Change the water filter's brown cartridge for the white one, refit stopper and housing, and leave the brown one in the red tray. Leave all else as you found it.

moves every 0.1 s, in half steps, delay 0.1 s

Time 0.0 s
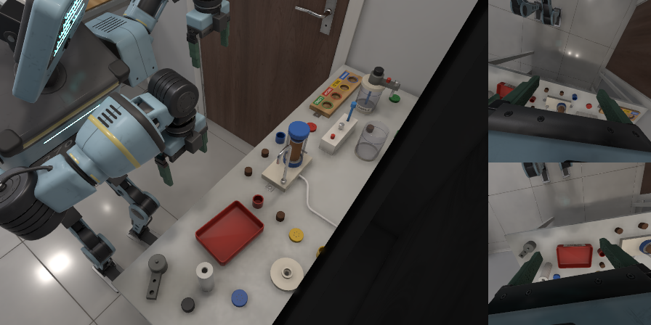C552 R467656373500600500557500582110e411621324 L479633448501600500557500582110e453595519

hold
B501502500
B504506500
B508512500
B511517500
B514523500
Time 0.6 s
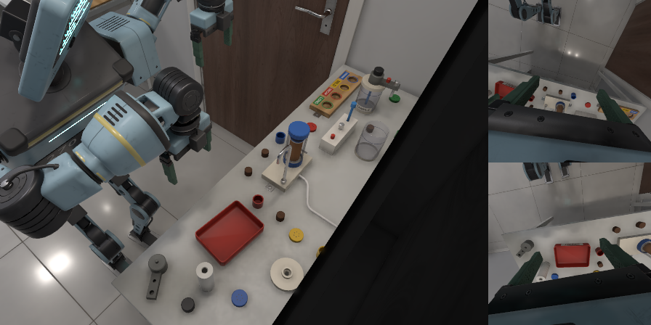C552 R471656374501600500557499582110e413621325 L483633450501600500557499582110e456595520

B517527501
B520530501
B521533501
B522535500
B523535500
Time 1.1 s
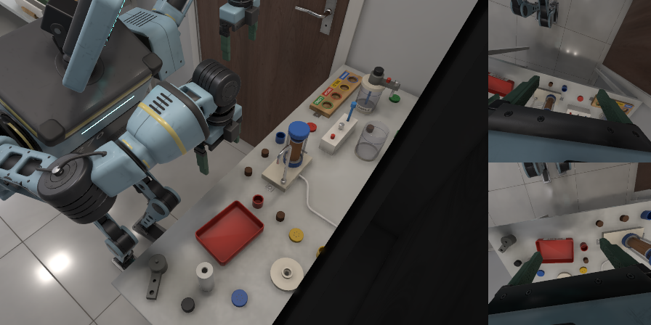C552 R489656382500600500557499582110e430621332 L501633457501600500557500582110e472595527

B523535500
B521534501
B519531501
B518528500
B515523500
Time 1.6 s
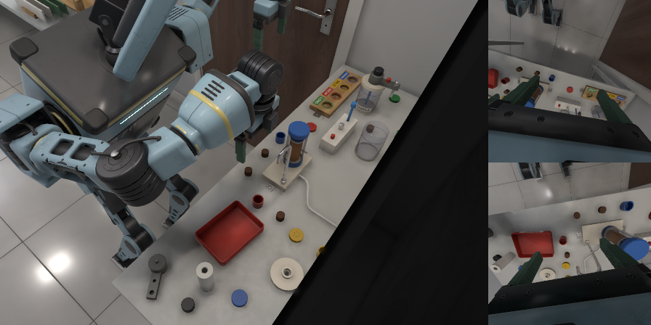C552 R509656390500600500557500582110e451621341 L521633466500600500557500582110e492595535

B512518500
B509513500
B505508500
hold
hold
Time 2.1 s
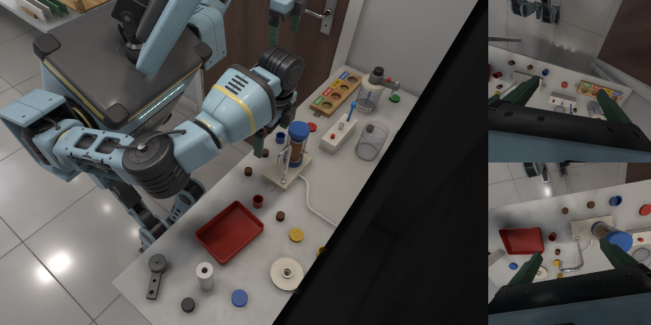C552 R518656394500600500557500582110e461621345 L530633470500600500557500582110e503595540

hold
hold
hold
hold
hold
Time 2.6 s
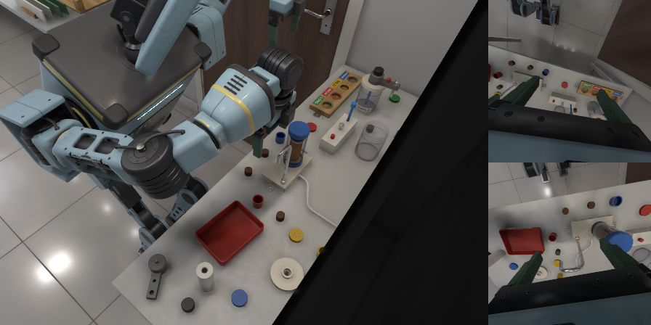C552 R518656394500600500557500582110e461621345 L529633469501600500557500582110e502595540

R488500492e490488489 L500504491500514500472
R475500486e478478476 L503508479500532500500
R459498474e468484459 L505512465500556500500
R445500466e461492446 L507516452500578500500
R438498462500500500500e458500443 L509522442500592500500
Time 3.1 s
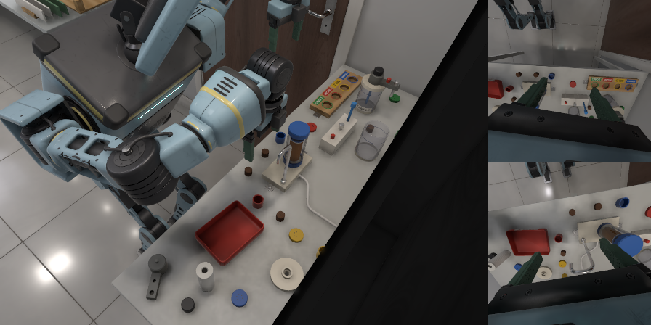C552 R511656390500600500557500582110e457618340 L530635464500600500580500560082e506595537

R437500464e458504447 L509524438500600500500
R454500472 L510524436497604501500
R469500481 L511524439497604501500
R486500493 L511524439498604499500
R496500498 L509524438498604499500
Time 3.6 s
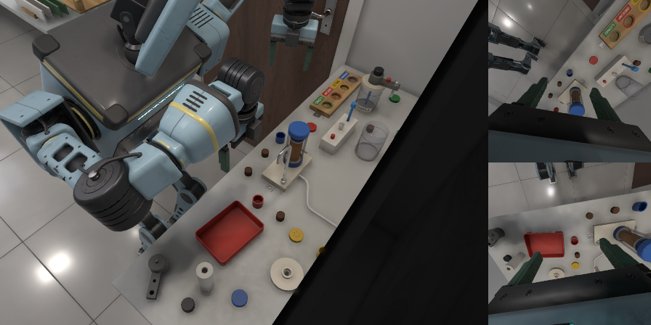C552 R498656382501600500557500582110e447619328 L533641447500600500595500470082e517594524

L509524438500604500500
L510524436500606500500
L510524436498604499500
L509524438497604501500
L511524439498604499500
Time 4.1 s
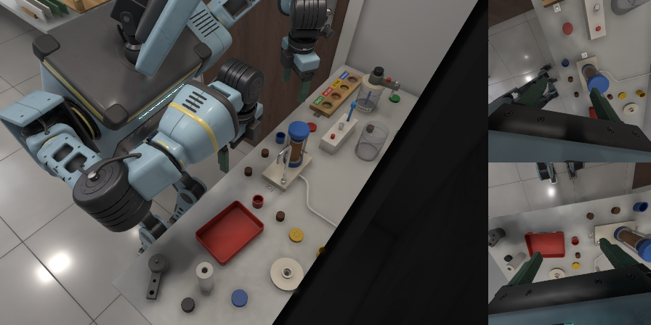C552 R498656382500600500557500582110e447619327 L536648429500600500527500404082e526596507

L511524439498604499500
L508522440498598499500
L507520448498586499500
L507516461500566500500
L505510476500542500500
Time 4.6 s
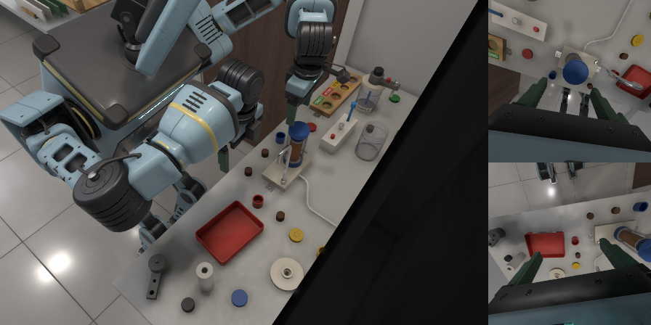C552 R498656382500600500557500582110e447619327 L538654414500600500442500418082e533601492

L501504487498520499500
L499500497498506499500
hold
hold
hold
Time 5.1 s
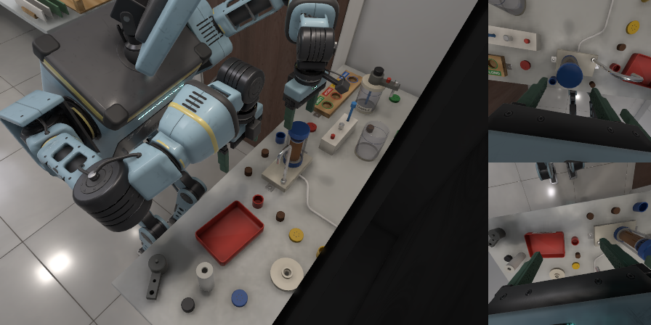C552 R498656382500600500557500582110e447619327 L538655412500600500431500427082e534602489

L504512495
L508526493
L505546494
L503562495
L501562498
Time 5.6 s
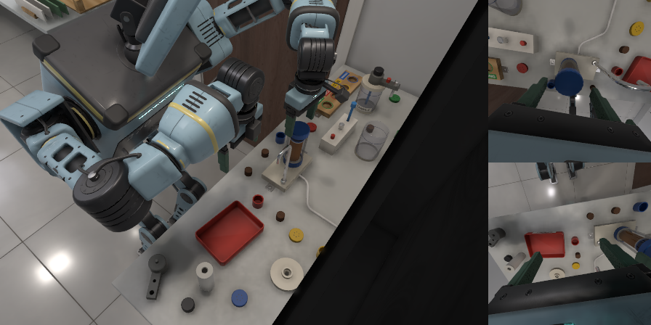C552 R498656382500600500557500582110e447619327 L539662410500600500431500427082e535604487

L500554500
L500540500
L500526500
hold
hold
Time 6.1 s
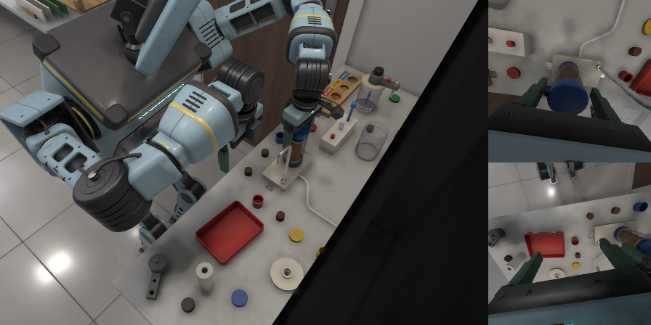C552 R498656382500600500557500582110e447619327 L539674410500600500431500427082e538609487

L500500500
L500500500500500500460
L500500500500500500460
L500500500500500500460
L500500500500500500460
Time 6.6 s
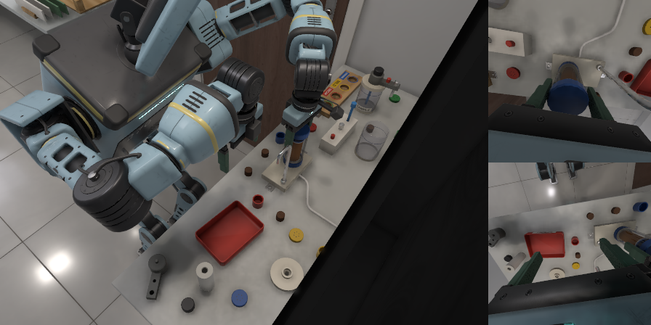C552 R498656382500600500557500582110e447619327 L540674410500600500431501427060e538609487

L497500496499500502490
L496500498499500502490
L496500498499500502490
hold
hold
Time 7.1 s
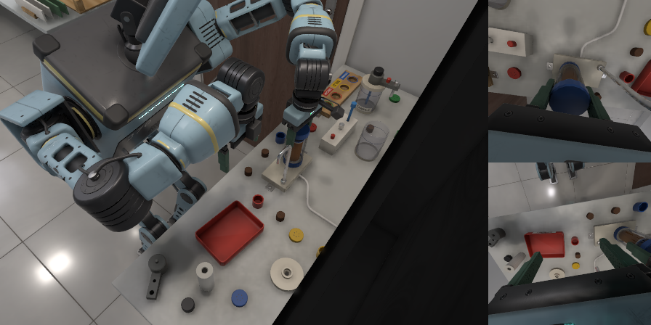C552 R498656382500600500557500582110e447619327 L540674411500600500432501427057e538609487

hold
hold
L497500496499476502500e502502501
L498500499499450502500e505510503
L498500499499422502500e505510503
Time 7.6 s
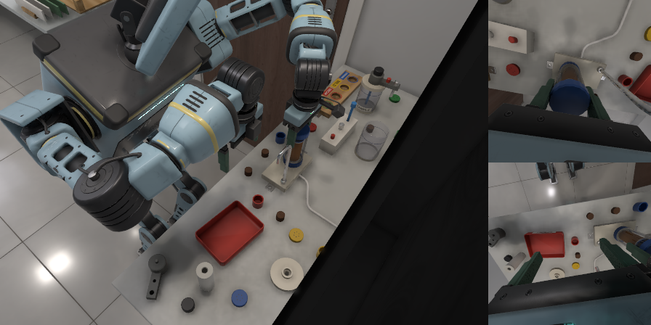C552 R498656382500600500557500582110e447619327 L540674411500600500440501420057e538609487

L498500499499402502500
L498500499500392500500
L498500499502386501500
L498500499501386503500e489482495
L498500499502384501500
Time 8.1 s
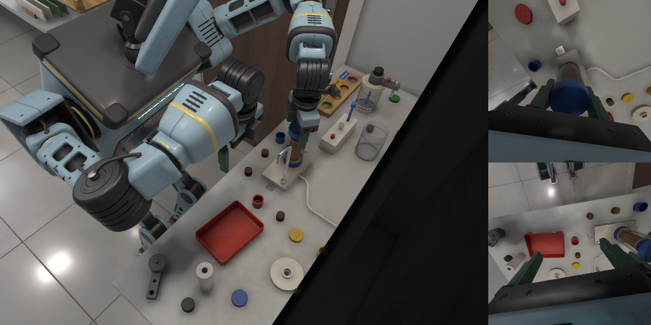C552 R498656382500600500557500582110e447619327 L540674411500600500531500405057e537607487

L498500499502386501500e492484494
L498500499502384501500e497494496
L498500499502384501500e499498497
L498500499501384503500e499500497
L498500499501384503500e500500500
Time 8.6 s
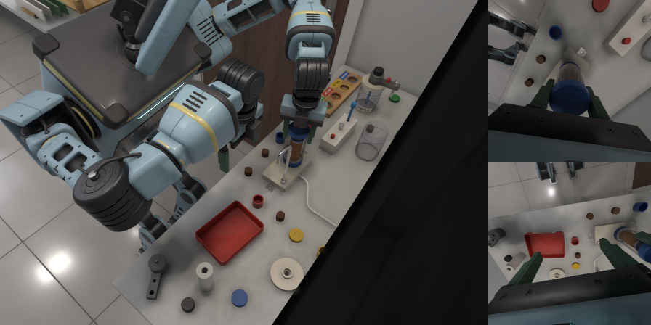C552 R498656382500600500557500582110e447619327 L540673411501600500599499484057e535603486

L498500499501386503500e501502498
L498500499501384503500e501502498
L498500499501384503500e503504499
L498498499501386503500e503504499
L498498499501384503500e503504499
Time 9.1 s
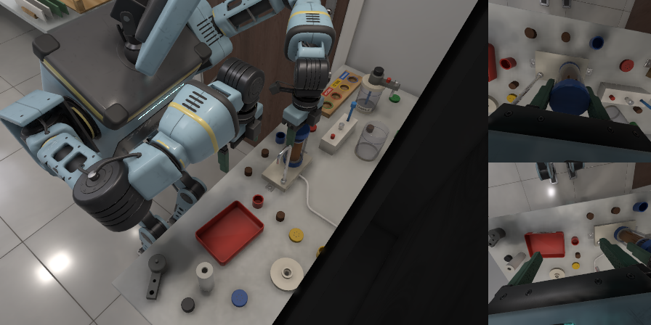C552 R498656382500600500557500582110e447619327 L540673411501600500560499580057e535603486

L498498499501384503500e500500500
L498498499499384502500e500500500
L498498499499386502500e500500500
L498498499499386502500e502502501
L498498499499402502500e508514502
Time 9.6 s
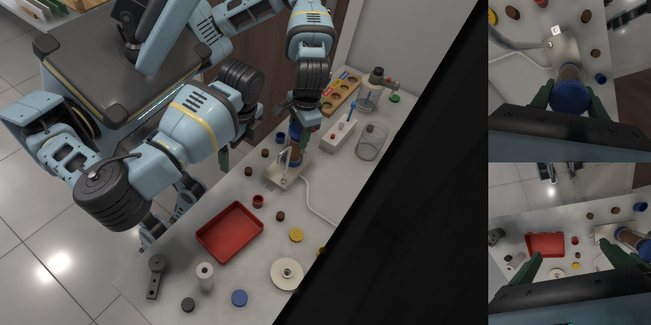C552 R498656382500600500557500582110e447619327 L540673411501600500458500591057e535603486

L498498499499428502500e517530506
L498498499499460502500e514526504
L498498499499484502500
hold
hold
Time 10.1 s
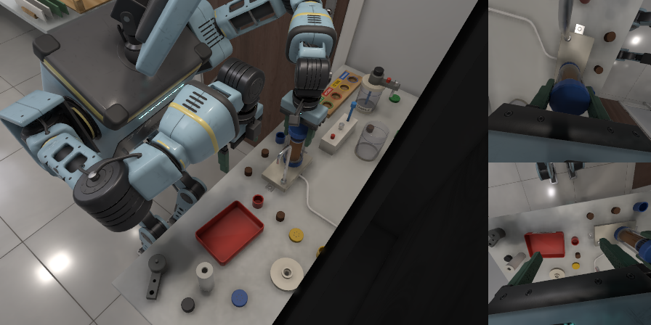C552 R498656382500600500557500582110e447619327 L540673411500600500422500562057e537607487

L500500500500500500500
hold
hold
hold
L500500500500500500512
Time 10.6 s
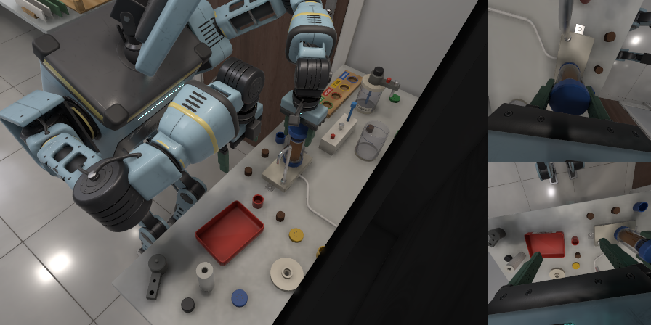C552 R498656382500600500557500582110e447619327 L540673411500600500422500562057e537607487

hold
hold
hold
hold
L500500500500516500500
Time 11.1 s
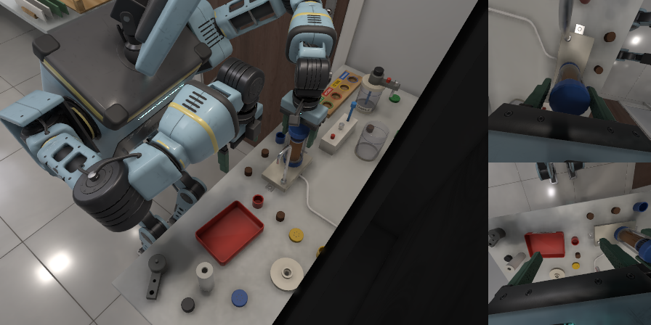C552 R498656382500600500557500582110e447619327 L540673410500600500422500562069e537607487

L498500499500540500500
L498500499499570502500
L500500500500596500500e510520502
L502500501500612500500
L500500500500618500500e513526501
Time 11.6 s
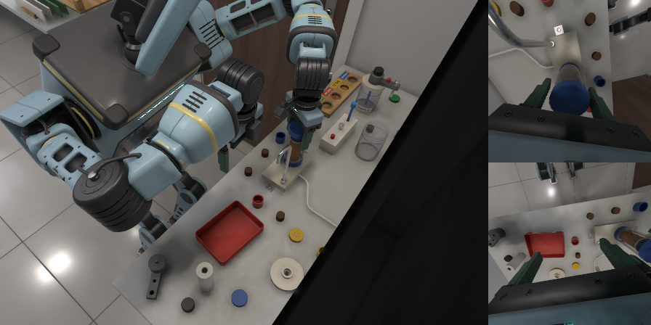C552 R498656382500600500557500582110e447619327 L540673410500600500471500596069e538610487

L500500500498618499500
L500500500498618499500
L500500500500616500500e507520499
L500500500500616500500
L500502500500616500500
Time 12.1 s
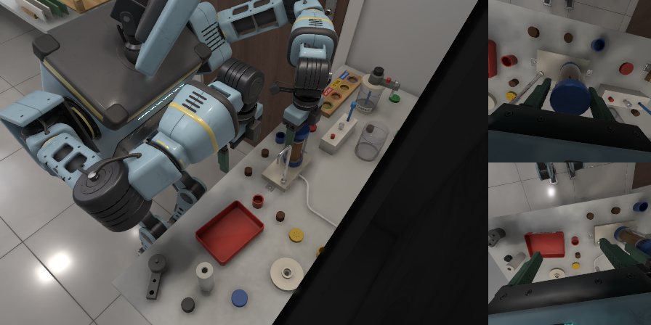C552 R498656382500600500557500582110e447619327 L539673410500600500573500569069e541616487

L500500500498618499500e507518499
L500500500498618499500
L500500500500618500500e507520499
L500500500500618500500
L500500500500618500500
